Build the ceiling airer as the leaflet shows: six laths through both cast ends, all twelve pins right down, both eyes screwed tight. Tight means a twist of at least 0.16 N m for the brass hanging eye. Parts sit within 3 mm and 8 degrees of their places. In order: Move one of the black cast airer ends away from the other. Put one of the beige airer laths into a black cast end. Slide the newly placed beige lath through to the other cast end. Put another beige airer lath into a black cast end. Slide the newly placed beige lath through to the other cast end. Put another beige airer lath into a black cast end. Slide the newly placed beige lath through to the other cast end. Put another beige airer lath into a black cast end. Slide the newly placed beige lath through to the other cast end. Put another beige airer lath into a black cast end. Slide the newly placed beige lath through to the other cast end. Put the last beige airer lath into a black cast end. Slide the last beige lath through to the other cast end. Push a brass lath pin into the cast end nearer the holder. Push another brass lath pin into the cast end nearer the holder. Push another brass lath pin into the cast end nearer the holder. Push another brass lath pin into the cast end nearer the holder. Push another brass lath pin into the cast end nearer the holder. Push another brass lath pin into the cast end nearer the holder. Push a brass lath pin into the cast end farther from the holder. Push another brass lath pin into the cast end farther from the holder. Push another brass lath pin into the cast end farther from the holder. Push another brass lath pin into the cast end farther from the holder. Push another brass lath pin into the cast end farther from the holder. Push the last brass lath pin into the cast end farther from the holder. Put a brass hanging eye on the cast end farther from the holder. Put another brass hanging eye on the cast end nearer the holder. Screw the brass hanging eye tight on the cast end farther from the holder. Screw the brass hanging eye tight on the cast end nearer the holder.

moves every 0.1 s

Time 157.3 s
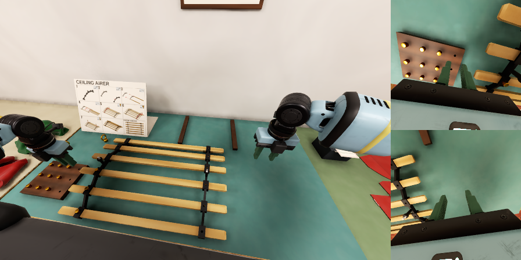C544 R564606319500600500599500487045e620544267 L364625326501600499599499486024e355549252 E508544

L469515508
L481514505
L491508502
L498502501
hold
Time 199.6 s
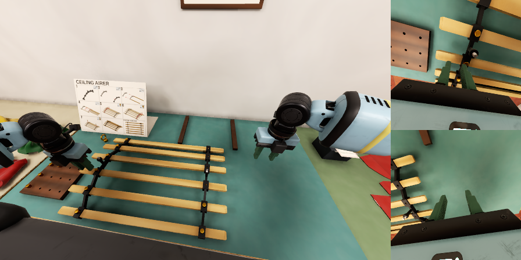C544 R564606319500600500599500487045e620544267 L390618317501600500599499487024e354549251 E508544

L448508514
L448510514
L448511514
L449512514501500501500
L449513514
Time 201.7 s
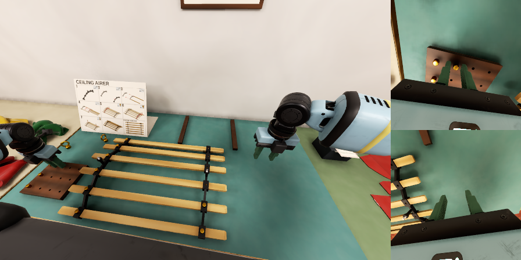C544 R564606319500600500599500487045e620544267 L344637330500600500599500486024e357554259 E508544

L500500500501500500476
hold
L500500500500500500500
hold
hold
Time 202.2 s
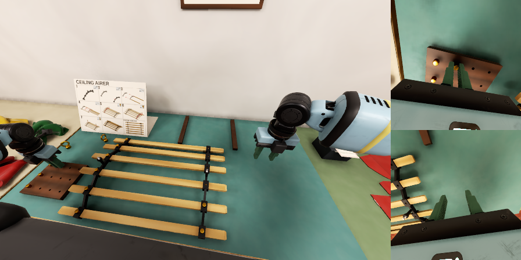C544 R564606319500600500599500487045e620544267 L344637330500600500599500486011e357554258 E508544

hold
L500490500
L503480500
L514476498
L527476495
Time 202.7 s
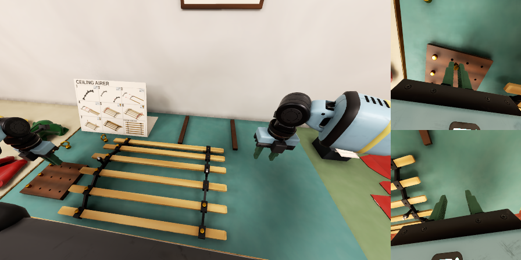C544 R564606319500600500599500487045e620544267 L348629329500600500599500486011e356552256 E508544

L539476493
L545476492
L547477492499500499500
L549477492
L548477493
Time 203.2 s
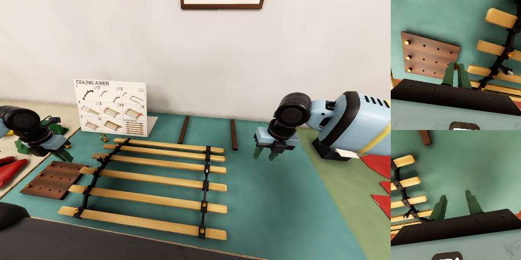C544 R564606319500600500599500487045e620544267 L372616325500600501599500487011e354549250 E508544

L548477493
L549477493
L550479492
L551485492
L551492492499501500500e507499522
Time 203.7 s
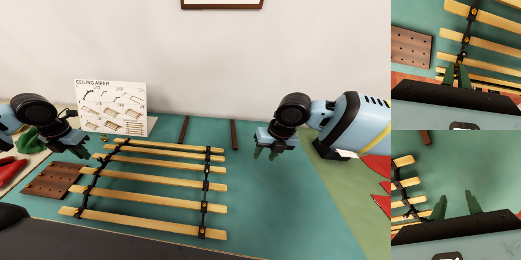C544 R564606319500600500599500487045e620544267 L399605321500600501599500487011e355548254 E508544

L552498492
L553501492499500500500
L553505491
L553505491
L553505491
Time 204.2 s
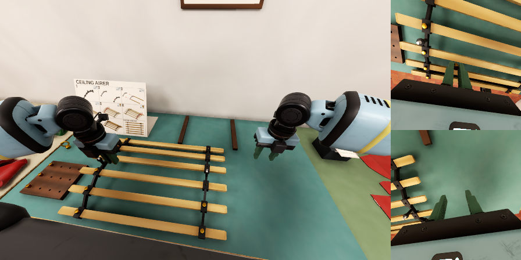C544 R564606319500600500599500487045e620544267 L427606316500600500599500486011e362550270 E508544

L553505492e524503536
L553506492e528502537
L553505492
L552505491
L552505492
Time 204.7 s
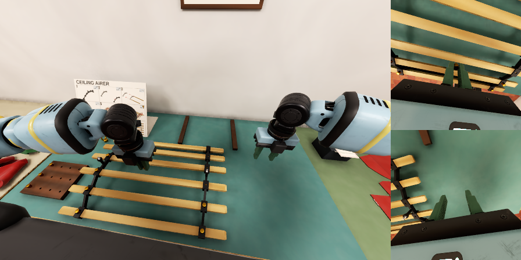C544 R564606319500600500599500487045e619544267 L456610311500600501599500486011e379553290 E508544

L552505492499500500500
L552505492e545505530
L553505492e547504527
L553505492e549506523
L552505491e550506519
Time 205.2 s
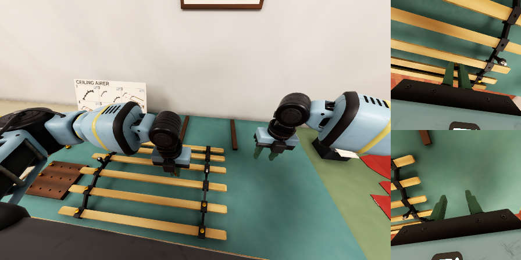C544 R564606319500600500599500487045e619544267 L484612306500600500599500486011e404557305 E508544

L552505492e551505516
L551505492e550505512
L546505493e546505507
L535507495
L523509496
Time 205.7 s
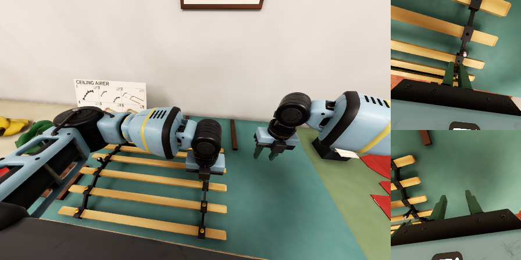C544 R564606319500600500599500487045e619544267 L508616302500600500599500486011e429559310 E508544

L510506498
hold
hold
L500500500
hold
L500503500
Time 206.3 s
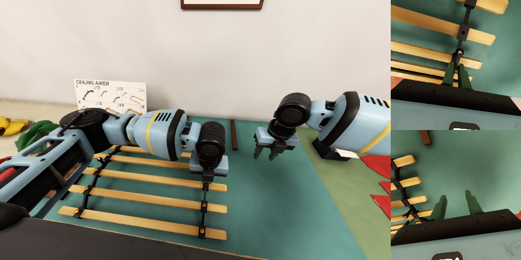C544 R564606319500600500599500487045e619544267 L510617302500600500599500486011e432560310 E508544

L499506500
L499510500
L499511500
L500512500
L500511500
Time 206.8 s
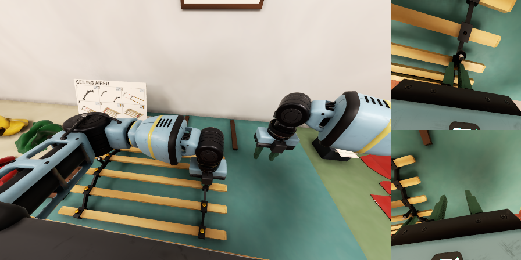C544 R564606319500600500599500487045e620544267 L509622302500600500599500486011e432563310 E508544

L500509501
hold
hold
hold
L500502501500500500513
hold
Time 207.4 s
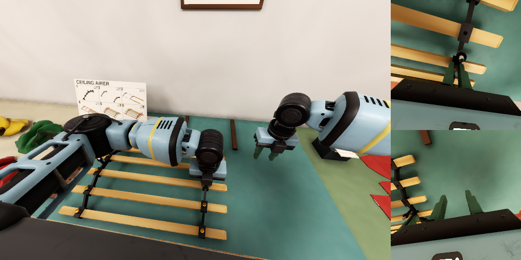C544 R564606319500600500599500487045e620544267 L509623302500600500599500486016e432564310 E508544

L500501500
hold
hold
hold
hold
hold
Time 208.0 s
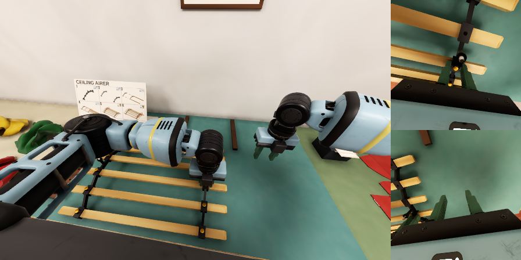C544 R564606319500600500599500487045e620544267 L509624302500600500599500486024e432564310 E508544

L496490501
L490482502
L474483504e473487500
L457490506e457490496
L448494508e448493491
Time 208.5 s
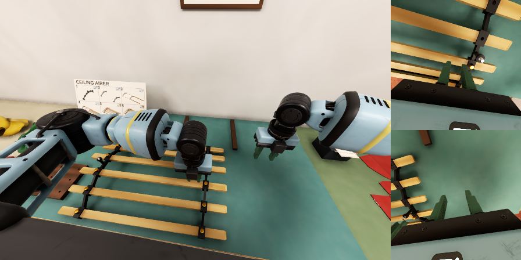C544 R564606319500600500599500487045e619544267 L495617304500600500599500486024e420560309 E508544

L447496508e447494487
L447496508e448493483
L446495508e448493479
L447495509e451492475
L447496509
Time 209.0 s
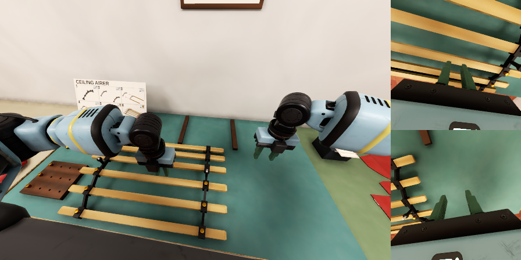C544 R564606319500600500599500487045e620544267 L466614309501600500599499486024e392556299 E508544

L447495508
L446496508500500500500
L447495509
L446495508
L446495508
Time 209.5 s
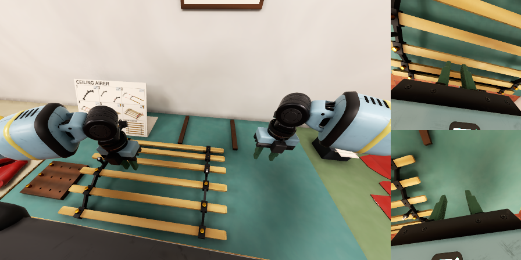C544 R564606319500600500599500487045e620544267 L437612314501600500599499486024e370553280 E508544

L447496509
L447496509
L446496509
L446496509501500500500
L447497508
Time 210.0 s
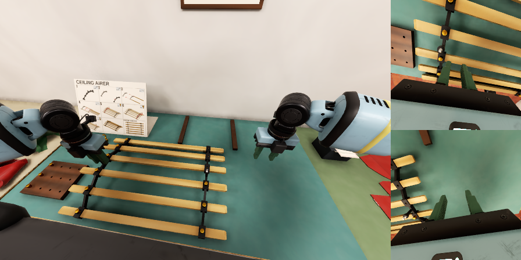C544 R564606319500600500599500487045e620544267 L408610319501600500599499486024e358550261 E508544

L446500508
L447504509
L447509509
L448513509
L449516508
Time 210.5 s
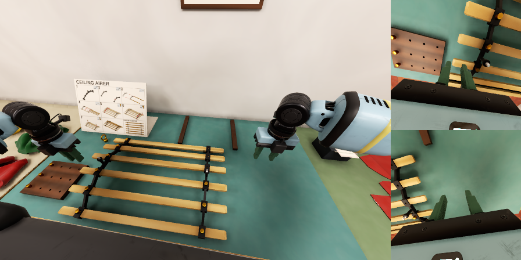C544 R564606319500600500599500487045e620544267 L379614324501600499599499486024e354549252 E508544

L448517508501499501500
L448517508
L448516508
L450516509
L449517509
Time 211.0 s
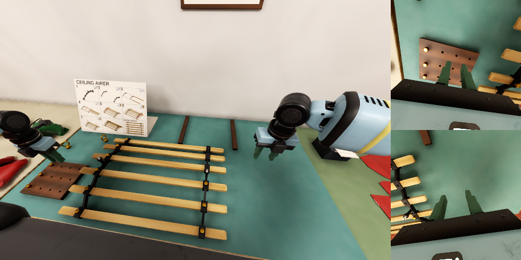C544 R564606319500600500599500487045e620544267 L351623328501600499599499487024e355550252 E508544

L451516509e505504518
L455516508501500501500
L465514507
L478513504
L490508502
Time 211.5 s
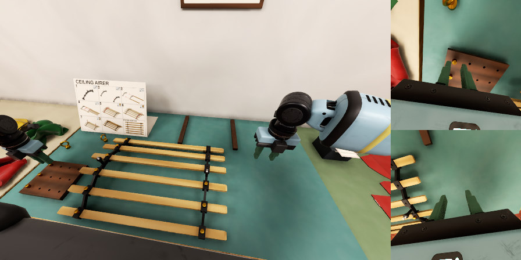C544 R564605318500600500599500487045e620544267 L333630331500600500599500486024e358553261 E508544

L497503501
hold
hold
hold
hold
L500506500
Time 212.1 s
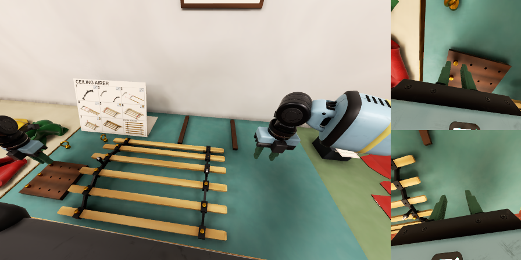C544 R564606318500600500599500487045e620544267 L333631331500600500599500486024e358553262 E508544

L500511500
L500513500
L499511500
L500507500
hold
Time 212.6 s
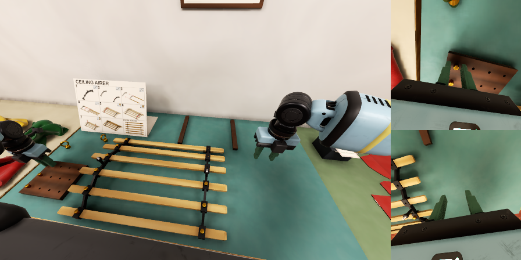C544 R564606318500600500599500487045e620544267 L332636331500600500599500486024e359555263 E508544

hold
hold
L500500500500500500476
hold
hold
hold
